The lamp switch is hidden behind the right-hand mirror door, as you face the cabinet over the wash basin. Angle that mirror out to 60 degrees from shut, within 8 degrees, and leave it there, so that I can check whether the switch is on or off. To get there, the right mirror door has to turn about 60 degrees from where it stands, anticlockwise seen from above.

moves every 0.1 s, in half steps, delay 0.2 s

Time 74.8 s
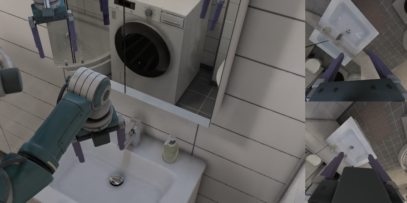C544 R480652370501598518407508464080e451604313 L442642449504600498407503464080e398607478

hold
R500504500 L500504500
R500512500e500512500 L500512500e500512500
R500526500e500526500 L500526500e500526500
R500538500e500538500 L500538500e500538500
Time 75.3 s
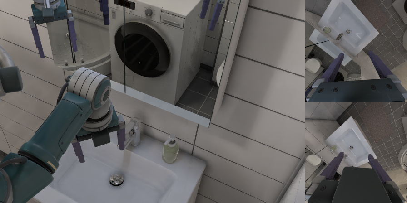C544 R480652370501598518407508464080e451605313 L442643449505600498407504464080e398607478

R500548500e500544500 L500548500e499544502
R500556500e500550500 L500556500e497552501
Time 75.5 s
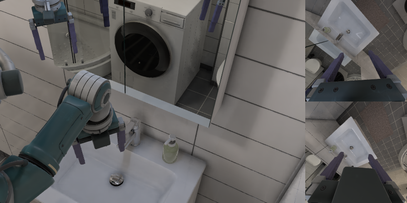C544 R480655370501598518407508464080e451608313 L442646449505600498407504464080e398611478

R500552500e500548500 L500552500e497548501
R500542500e500542500 L500542500e500542500
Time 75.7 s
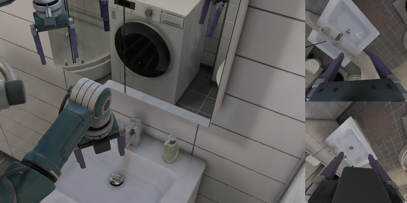C544 R480660370501598518407508464080e451613313 L442651449504600498407503464080e398616478

R500540500e500542500 L500540500e500540500
R500540500e500540500 L500540500e500542500
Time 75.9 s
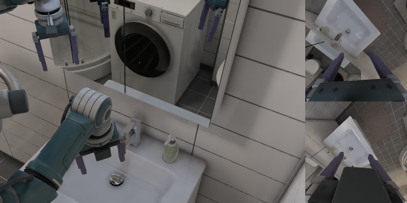C544 R480665370501598518407508464080e451618313 L442656449504600498407503464080e398620478

R500540500e500540500 L500540500e500540500
R500538500e500540500 L500538500e500540500
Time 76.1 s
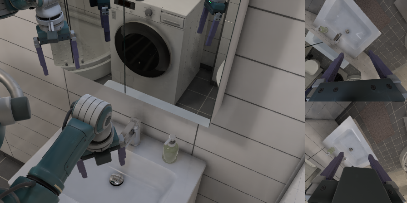C544 R480669370501598518407508464080e450622313 L442660449504600498407503464080e398625478

R500538500e500540500 L500538500e500538500
R500538500e500538500 L500538500e500538500
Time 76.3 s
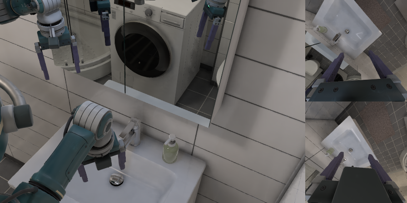C544 R480673370501598518407508464080e451626313 L442664449505600498407504464080e398628478

R500540500e500538500 L500540500e500538500
R500540500e500538500 L500538500e500540500
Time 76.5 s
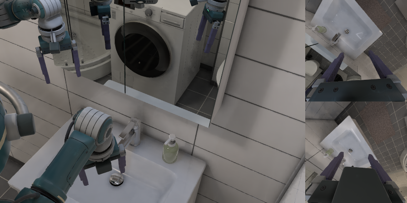C544 R480677370501598518407508464080e451629313 L442668449505600498407503464080e398632478

R500540500e500540500 L500538500e500540500
R500536500e500538500 L500536500e500538500
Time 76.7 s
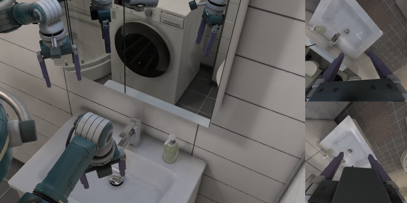C544 R480681370501598518407508464080e450633313 L442672449504600498407503464080e398636478

R500538500e500538500 L500538500e500538500
R500538500e500538500 L500540500e500538500
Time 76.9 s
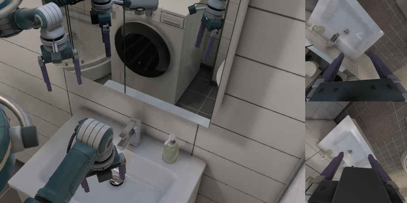C544 R480685370501598518407508464080e451637313 L442675449505600498407504464080e398640478

R500538500e500538500 L500538500e500538500
R500532500e500536500 L500532500e502536501
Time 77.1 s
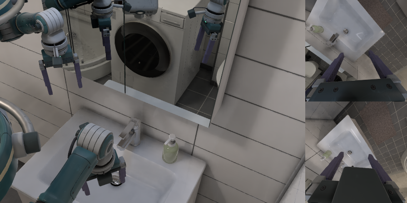C544 R480689370501598518407508464080e451641313 L442679449505600498407504464080e398644478

R500520500e500528500 L500520500e503528499
hold
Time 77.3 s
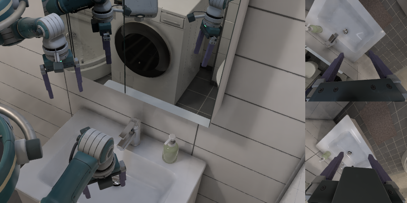C544 R480693370501598518407508464080e451645313 L442683449504600498407503464080e398647478

hold
hold
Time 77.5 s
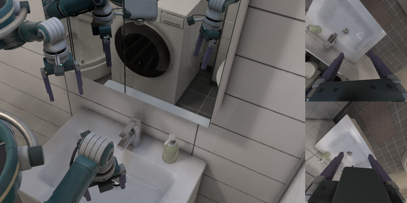C544 R480694370501598518407508464080e451647313 L442685449505600498407504464080e398649478

hold
hold
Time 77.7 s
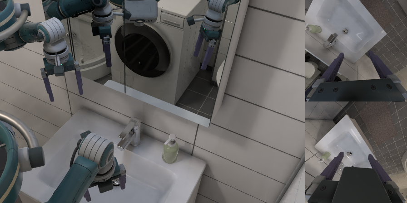C544 R480694370501598518407508464080e451646313 L442685449505600498407504464080e398649478

E500499
E500486
E500463
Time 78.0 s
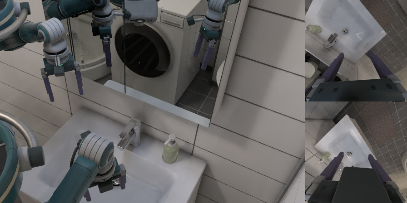C544 R480694370501598518407508464080e451646313 L442685449505600498407504464080e398649478

E500439
E500432
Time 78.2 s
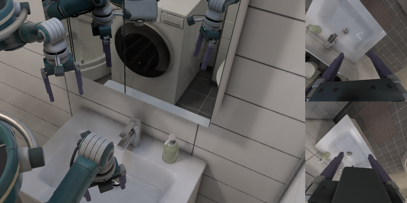C544 R480694370501598518407508464080e451646313 L442685449505600498407504464080e398649478

E500447
hold
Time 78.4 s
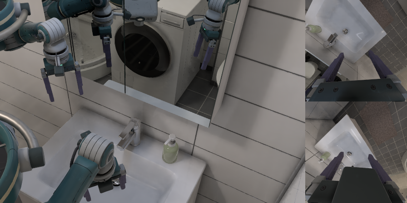C544 R480694370501598518407508464080e451646313 L442685449505600498407504464080e398649478

hold
hold
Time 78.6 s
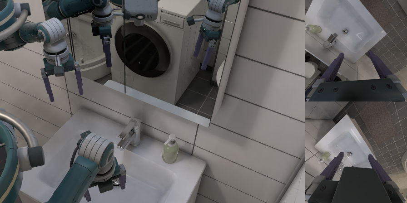C544 R480694370501598518407508464080e451646313 L442685449505600498407504464080e398649478

hold
hold
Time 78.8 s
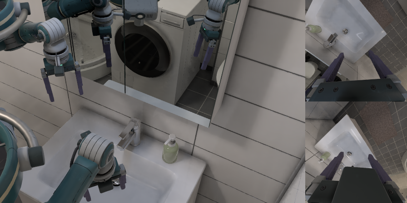C544 R480694370501598518407508464080e451646313 L442685449505600498407504464080e398649478

hold
R499500497 L509506496497498494460
L521510492491494488460e489502507
R500500493 L530516488488490481460e481500512
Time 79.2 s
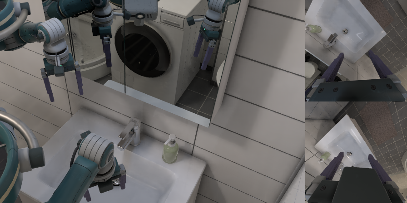C544 R480694370501598518407508464080e451646313 L442685449505600498407504464080e398649478

R499500490 L539518486484488476500
R496500486 L542522483482486471460
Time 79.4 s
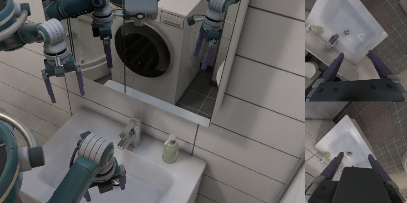C544 R480694370501598518407508464080e450647313 L445686448510599495408507462075e396649479

R496500486 L545522482479486469460
R496500484 L544520484480486467460
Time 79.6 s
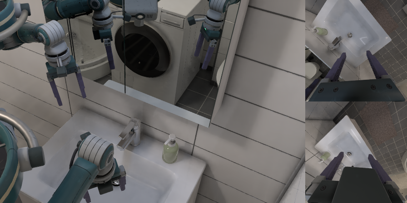C544 R480694369501598518407508464080e450647312 L449688446518598490410512457057e394651480

R497500482 L545518487480486467460
R498502480 L542516488480484467466
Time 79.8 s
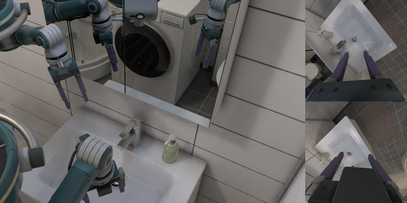C544 R480694367501598518407508464080e449647310 L453690444529594484414518452039e391654482

R497502482 L541516489479484469500
R497500482 L537514492479484469500
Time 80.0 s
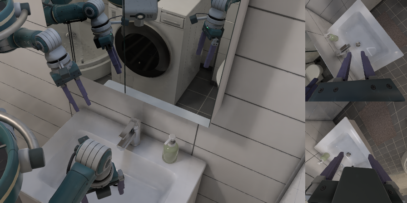C544 R480694365501598518407508464080e449647309 L458692443540589480419524446021e387657483

R497500485 L536512493482486468500e464532502
R499500486 L534512494482486468500
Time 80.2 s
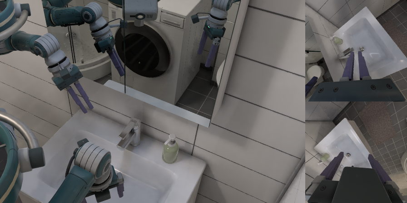C544 R479694363501598518407508464080e448647307 L462694442551583476425528440003e384659483

R498502487 L534510497480484467500
R499500490 L532510500479484469500
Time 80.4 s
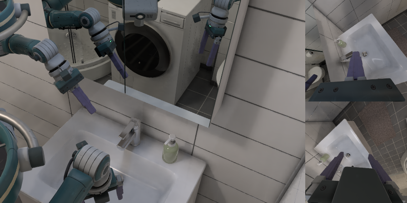C544 R479694362501598518407508464080e447647306 L465695441560575474431532435000e381663483

R499500495 L530508501479486469500
L527506505480486467500
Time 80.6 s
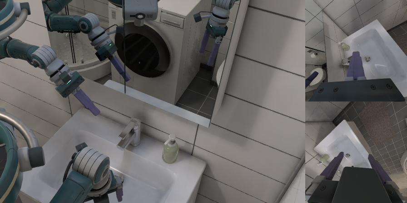C544 R479694361501598518407508464080e447647305 L469696441570566472439534428000e377665483

L525504505480484467500
L524502507481484470500
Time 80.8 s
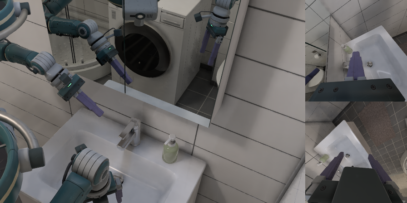C544 R479694360501598518407508464080e447647305 L471697441577557471446535423000e374668482

L523502509481486470500
L522502510480486467500
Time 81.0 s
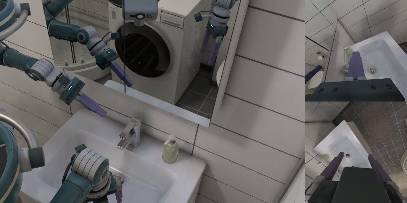C544 R479694360501598518407508464080e447647305 L474697442584546472454535418000e372672481

L520502514480484467500
L519502516479484469500e479574441
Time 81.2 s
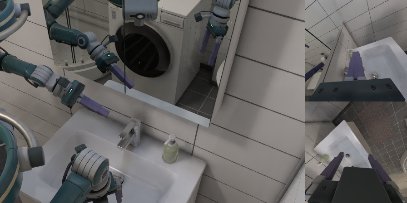C544 R479694360501598518407508464080e447647305 L476697443590535473461533414000e370677478

L518500520481484470500e485568435
L519500523481484470500
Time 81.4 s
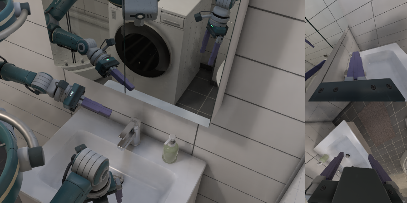C544 R479694360501598518407508464080e447647305 L478697444594523476470531410000e368684473

L519498523482484468500
L521498524480484467500
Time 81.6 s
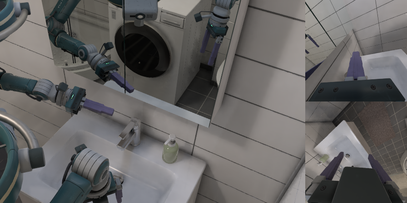C544 R479694360501598518407508464080e447647305 L480697446597512480477527407000e367690467

L522494527479484469500
L527492530481484470500e534516469
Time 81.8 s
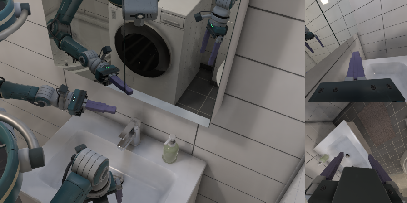C544 R479694360501598518407508464080e447647305 L482697448599500484485523404000e368693462

L530490532481484470500e547506479
L533490531482484471500e557498482
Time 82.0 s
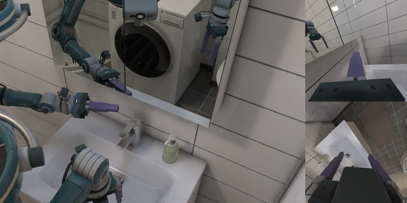C544 R479694360501598518407508464080e447647305 L484697451599488490492517402000e371695458

L535490527485488475500e561494483
L537490524486490480500e562490485
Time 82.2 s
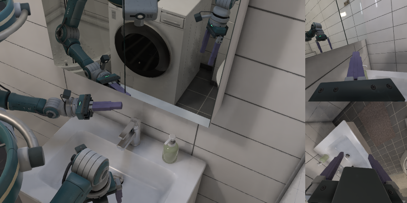C544 R479694360501598518407508464080e447647305 L487696454597478496499511401000e376695457

L538490522489492484500e561486483
L534492518493492489500e554486483
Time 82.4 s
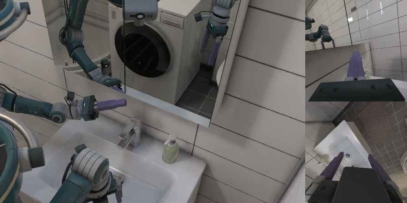C544 R479694360501598518407508464080e447647305 L491695457595469501503506400000e383694455

L528494512495496493500e543486486
L515496506e524492491
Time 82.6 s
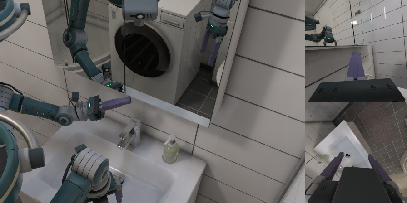C544 R479694360501598518407508464080e447647305 L494694459593464505506502400000e389693453

L506498501e507496495
hold
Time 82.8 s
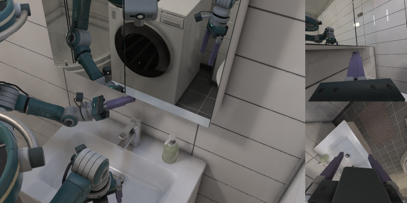C544 R479694360501598518407508464080e447647305 L497693460592462506507500400000e392692452

hold
hold
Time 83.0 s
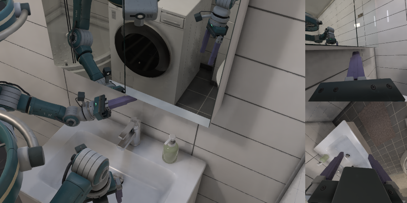C544 R479694360501598518407508464080e447647305 L497693460592462507507500400000e392691452

L502494501
L502486501500498500500
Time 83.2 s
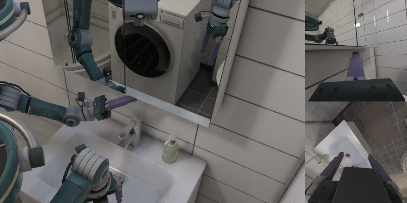C544 R479694360501598518407508464080e447647305 L497693460592462507507500400000e392692452

L501482498
L500484500
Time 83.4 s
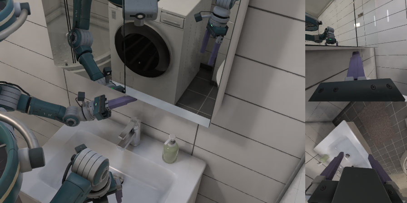C544 R479694360501598518407508464080e447647305 L497692460592463507508500400000e391692452

L500488500
L500492500
